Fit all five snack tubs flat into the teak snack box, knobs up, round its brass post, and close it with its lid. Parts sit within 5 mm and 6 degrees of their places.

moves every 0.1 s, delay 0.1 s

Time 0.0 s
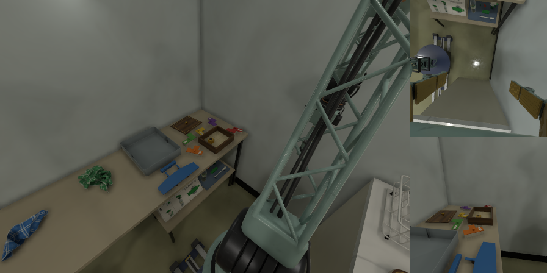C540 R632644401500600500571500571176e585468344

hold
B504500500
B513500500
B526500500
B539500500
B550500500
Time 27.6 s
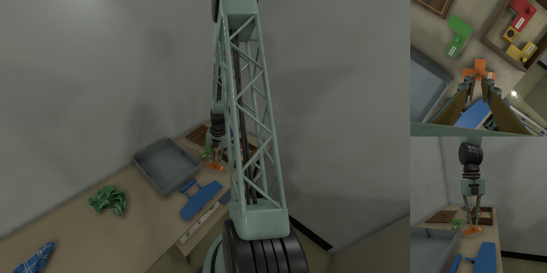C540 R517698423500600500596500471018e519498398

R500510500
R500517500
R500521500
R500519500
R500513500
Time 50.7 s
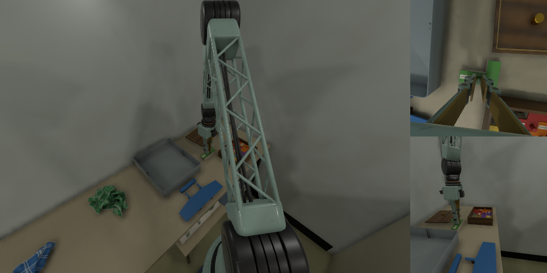C540 R505708456500600500569500573014e511514409

R500499500
R500494500
R500487500
R501476500
R501467500500501500500
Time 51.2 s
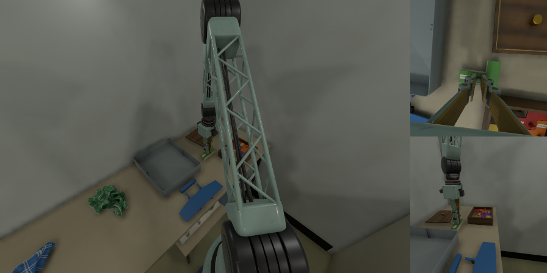C540 R505704456500600500569500573014e511510407

R503462500499507500500
R506464501499515500500
R511474502499526500500
R514484502499534500500
R516493503500541500500
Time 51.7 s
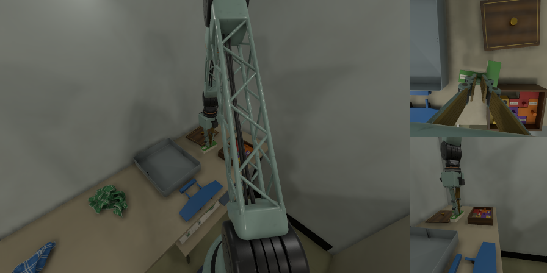C540 R508688456500600500586500551014e515499399

R518498502500544500500
R519501502500544500500
R519500502500544500500
R518499503500544499500
R518500503500544499500
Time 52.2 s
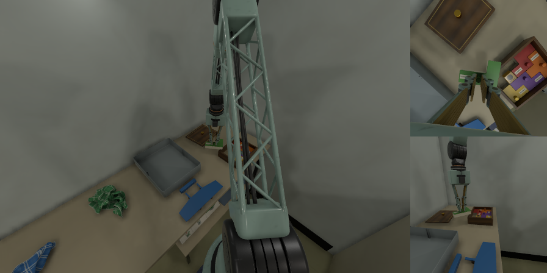C540 R517686457499600500596501473014e522499399

R518500503500544499500
R519500503500544500500
R519499503500545500500
R518500503500545500500
R518499502500544499500
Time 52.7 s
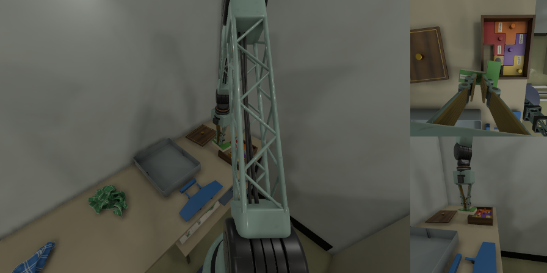C540 R527687459499600500547500412014e528500400

R518500502501544499500
R518500502501545499500
R518501502500545499500
R518503503500542500500
R516507502500539500500
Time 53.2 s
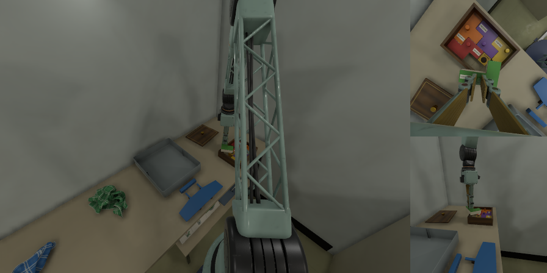C540 R537687460500600500467500406014e534501401

R513509501500532500500
R509508501500522499500
R505505501500512499500
R502502500
hold
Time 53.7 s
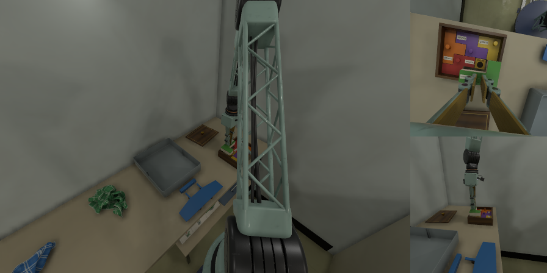C540 R542691461500600500431500428014e537503402

R500500500501500500500
R500500500500501500500
R500500500
hold
hold
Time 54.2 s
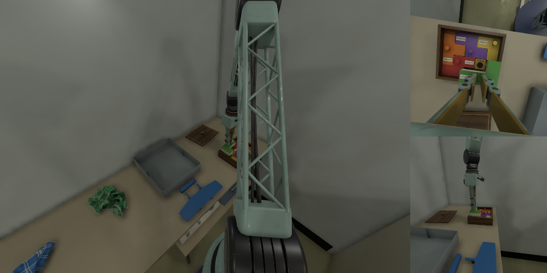C540 R542691461500600500430500428014e537503402

R500501500
R500503500
R500505500
R500506500
R500505500500500501500
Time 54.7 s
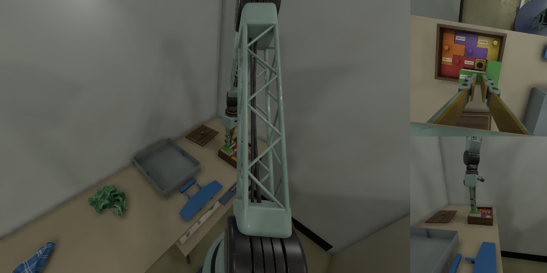C540 R542693461500600500430500428014e537505404

R500505500
R500505500
R500506500
R500505499
R500505499
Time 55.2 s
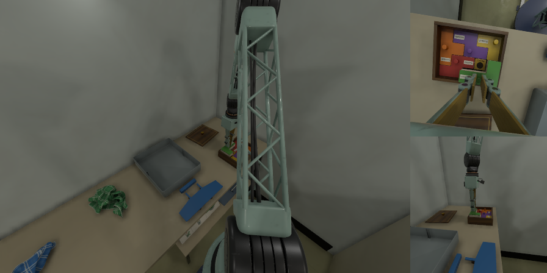C540 R542696461500600500430500428014e538507405

R500505500
R500506500
R500505500
R500505500
R500505500
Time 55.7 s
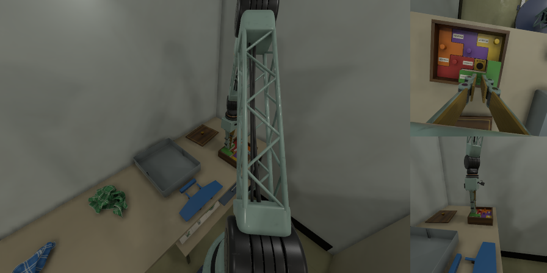C540 R542698461500600500430500428014e538509407

R499505500
R500505500
R500505500
R500506500
R500506500
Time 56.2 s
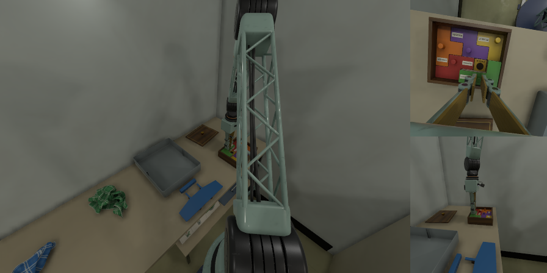C540 R542701461500600500430500428014e538511408

R500505500
R500505500
R500505500
R500505500
R500505500
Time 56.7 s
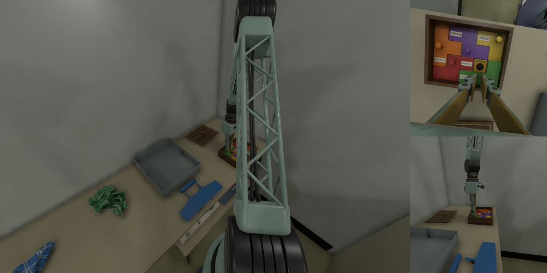C540 R542704461500600500430500428014e538513410

R500504500
hold
hold
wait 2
R500500500500500500526
hold
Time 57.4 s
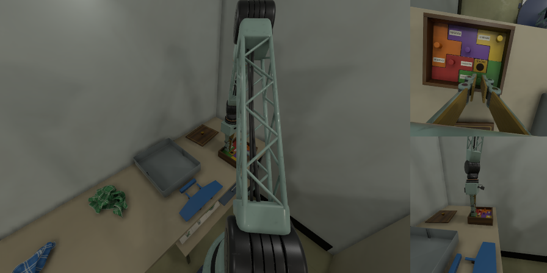C540 R542706461500600500430500428014e538514410

hold
hold
hold
hold
R500499500
R500496500
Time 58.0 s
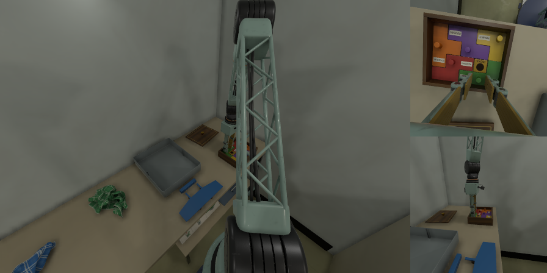C540 R542705461500600500430500428040e538514410

R500490500
R499482501
R496478504
R489478512
R480484522499499500500
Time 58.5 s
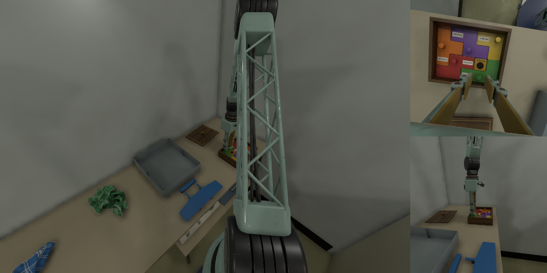C540 R541698462500600501430500429040e536508406

R471491533499498500500
R464497541500498500500
R459500546500497500500
R456500548501497500500
R456500549501497500500
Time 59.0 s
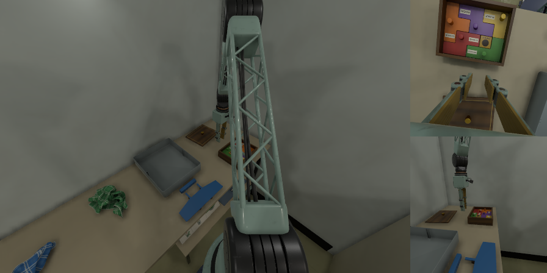C540 R523694481500600499433499426040e523516412

R456501549502497501500
R456503549502497501500
R459505547503497501500
R462507541
R471509532503498501500
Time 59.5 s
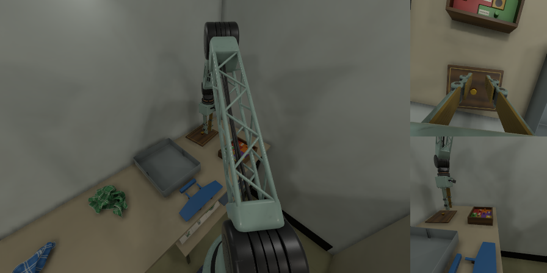C540 R499695508501600498437499422040e510534420

R480508522
R489506513
R496502506
hold
R501500500501500501500
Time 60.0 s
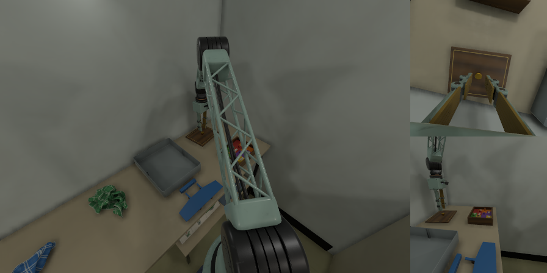C540 R493697514501600500438500422040e506540423

hold
hold
R500504500500500500510
R500508500
R500515500
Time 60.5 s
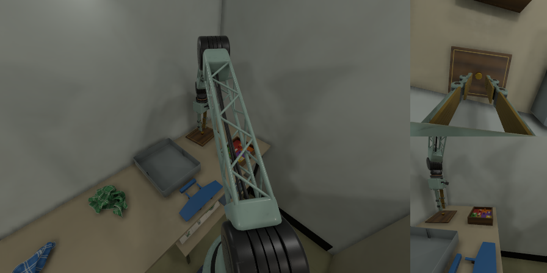C540 R494698514500600500438500422040e507541423

R500519500
R500523500
R500523500
R500516500
R500510500
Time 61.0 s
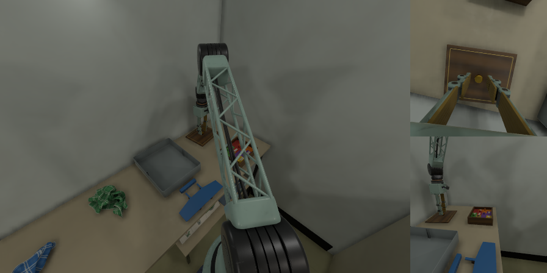C540 R494709514500600499438500422050e506548426

hold
R500501500
hold
hold
R500500500500500500460
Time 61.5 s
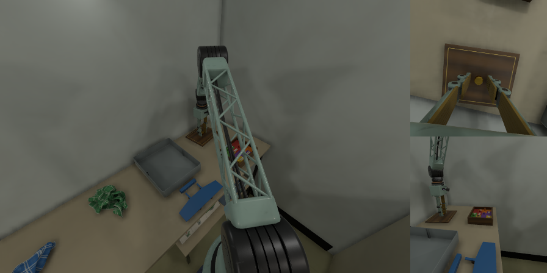C540 R494710514500600500438500422050e506548426

R500500500500500500460
R500500500500500500460
R500500500500500500463
hold
hold
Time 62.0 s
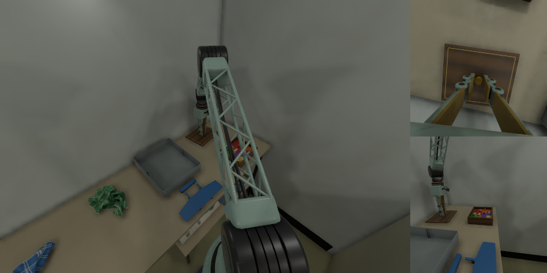C540 R494710514500600500438500422024e506548426

hold
R500495500
R500489500
R500476500
R501467499
R507460494
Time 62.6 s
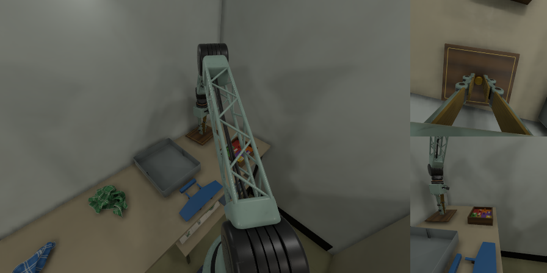C540 R494704514500600500438500422024e507542423

R515462487
R527471477499501501500
R537481469499502500500
R545491462499503500500
R549496458498503500500
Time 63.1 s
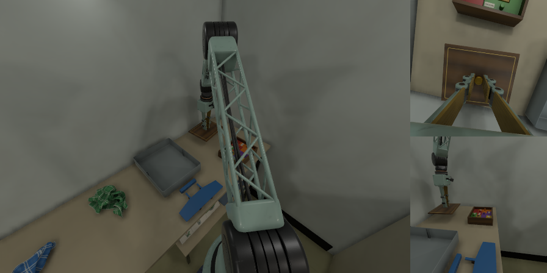C540 R506690504499600502437501423024e516522415

R551499456
R552499457497502499500
R551499457497503499500
R551500456497503499500
R551501457498502499500
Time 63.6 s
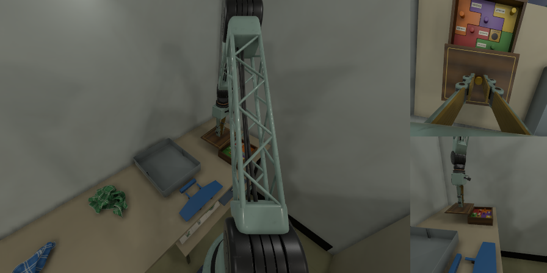C540 R535690479499600502433501426024e533510407

R550502458498502499500
R546505462497502499500
R539508467497502499500
R527509477
R515505486
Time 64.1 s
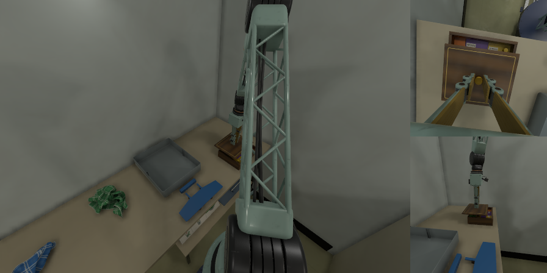C540 R556692461498600501431500428024e549505402

R506502494
R502501499
hold
hold
hold
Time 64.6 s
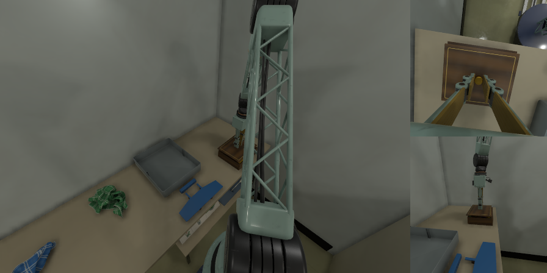C540 R559694459500600500431500428024e549506403

R500501500
R500503500500501500500
R500504500
R500504500
R500504500
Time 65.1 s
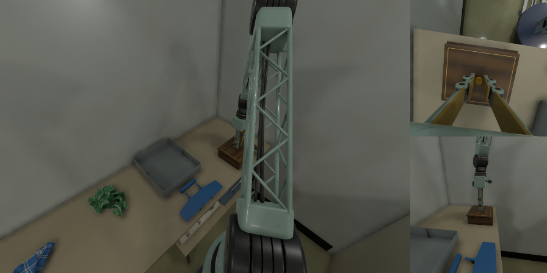C540 R559696459500600500430500429024e550507404

R499505500
hold
R500499500
hold
hold
hold
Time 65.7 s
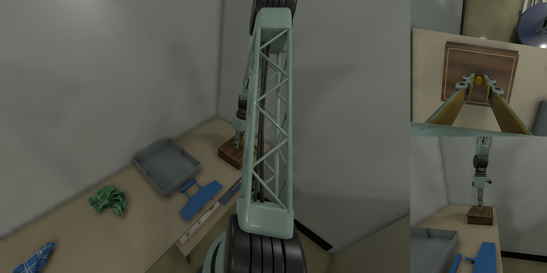C540 R559696459500600500430500429024e550507404

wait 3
R499498500
R499496500
R500495500
R501496499498499498500
hold
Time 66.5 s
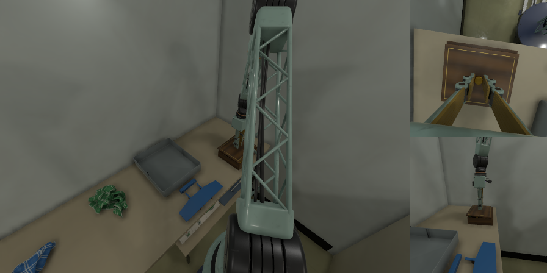C540 R558695459500600499430500428024e549507404

hold
R500501500
R500503500
R500504500
R500504500
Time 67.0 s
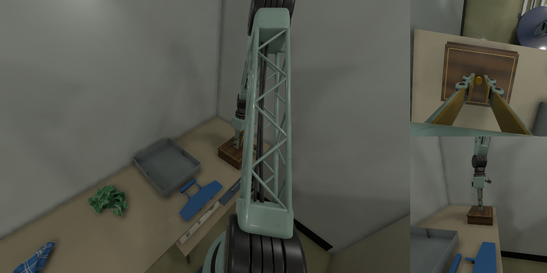C540 R558696459502600498431500428024e548508405

R500503500
hold
R500499500
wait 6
R500497500
R501495500499500499500
R501495500498500498500
R501498500498501497500
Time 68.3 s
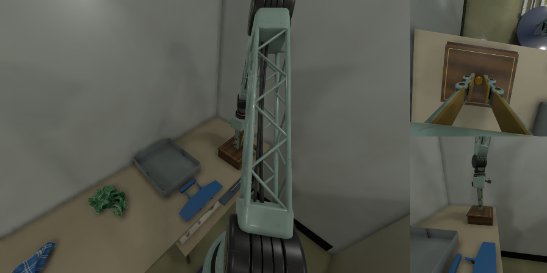C540 R559695459502600498431500428024e548507404

R501499499498501498500
R500499500
R500501500
R500504500
R500505500
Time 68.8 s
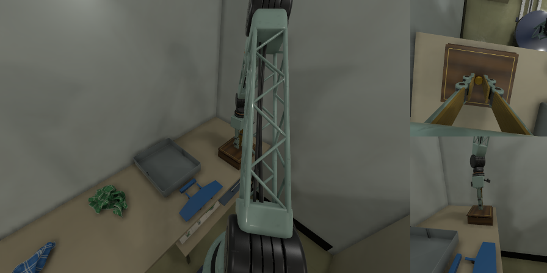C540 R559695459504600495430500429024e547508405

R500503500
R500503500
hold
hold
R500499500
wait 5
R500498500
R500496500
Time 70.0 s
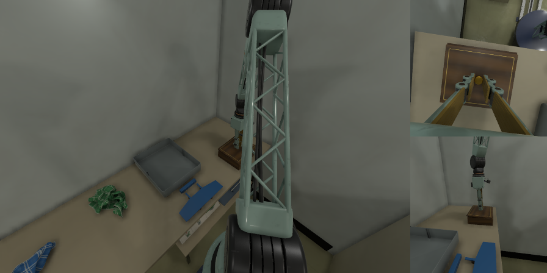C540 R559696459504600495430500429024e547509405

R500495500
R500496500499499498500
R500498500498499498500
hold
R500500500
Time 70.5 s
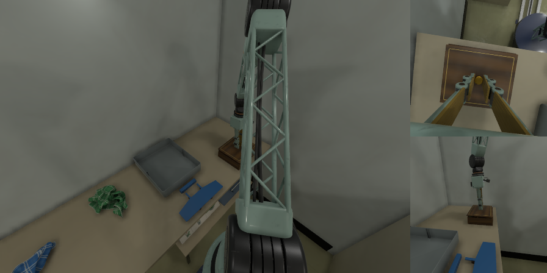C540 R559695459506600493431500428024e546508405

R499502499
R500504499
R500505500
R500503501
R500503501
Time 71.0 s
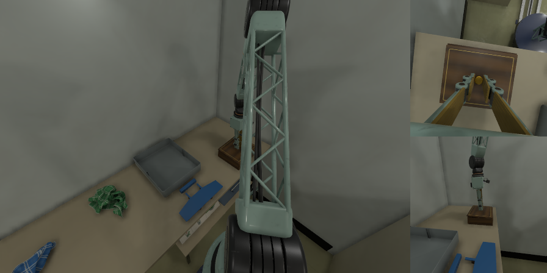C540 R559696459506600494431500428024e546509406

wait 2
R500502500
R500500500
R500498500500500499500
R501496499499500498500
R502495499498501498500
R502496498
R502499498
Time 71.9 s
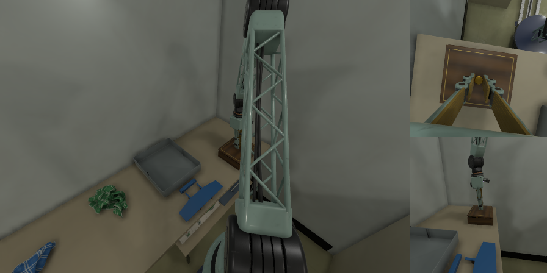C540 R560695458508599492430500429024e545509406

R501502499
R500503500
R500504500
R500503500
R500502500
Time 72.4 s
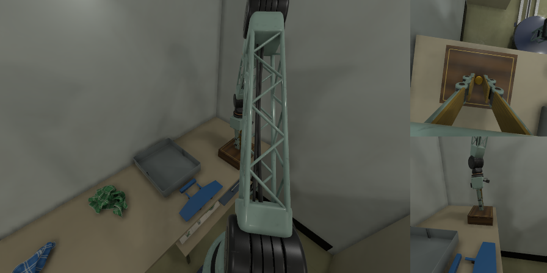C540 R560696458508599492430500429024e545510407

hold
hold
R500499500
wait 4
R500500500500500500536
hold
hold
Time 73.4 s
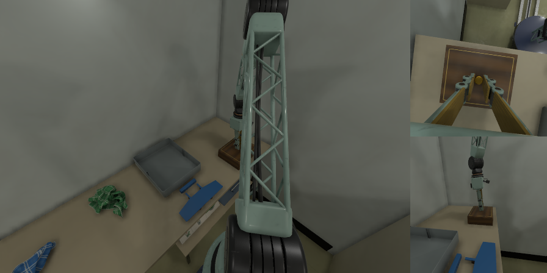C540 R560697458508599492430500429031e545510407

hold
hold
hold
R500498500
R500495500
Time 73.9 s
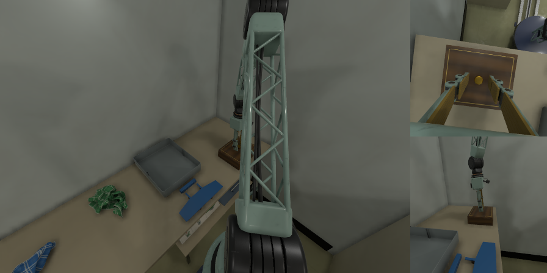C540 R560697458508599492430500429061e545510407

R500486499502500501500
R500476499503499502500
R500465499503500503500
R500460501503500504500
R500460500503500504500
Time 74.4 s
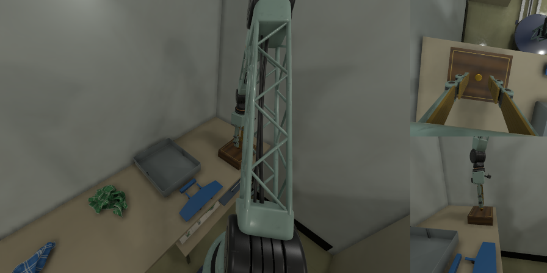C540 R560681458504600498430501428061e546499398

R500462500503500504500
R500471500502500503500
R500481500
R500491500500500502500
R500497501
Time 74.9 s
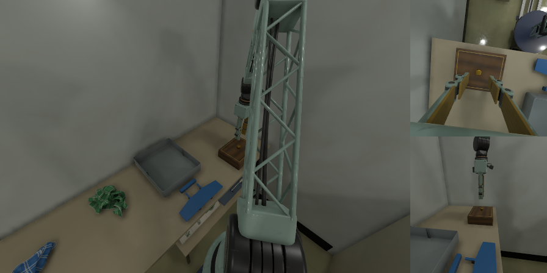C540 R560670458501600501430501428061e548489389

hold
hold
hold
hold
hold
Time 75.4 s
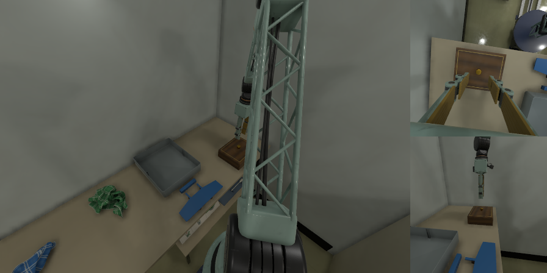C540 R560669458500600501430500428061e548489389

hold
hold
hold
hold
hold
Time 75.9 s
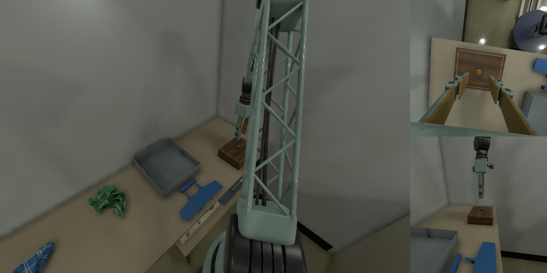C540 R560670458500600501430500428061e548489389

done
